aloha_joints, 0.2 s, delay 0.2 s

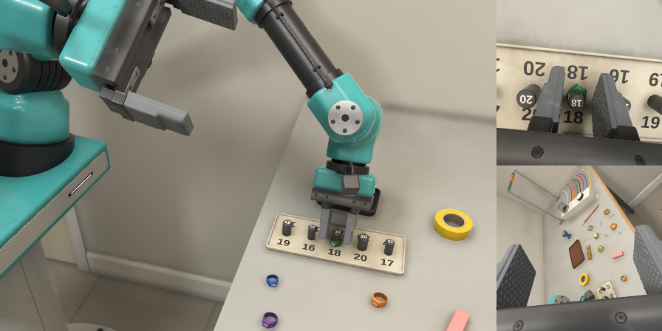R joints -15 6 104 69 -17 135, 622 -224 444, 98 6 -21, -9 -78 -62, 94. L joints -11 53 79 14 44 92, 716 60 34, 4 -51 -86, -100 -2 -3, 28. Camera 804 -597 638, -28 76 -59, 94 35 0
[-0.191, 0.927, 1.383, 0.245, 0.773, 1.598, 0.30, -0.268, 0.097, 1.816, 1.199, -0.303, 2.351, 1.00]

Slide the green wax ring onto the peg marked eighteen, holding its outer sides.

[-0.205, 0.835, 1.367, 0.221, 0.875, 1.647, 0.55, -0.268, 0.097, 1.816, 1.199, -0.303, 2.351, 1.00]
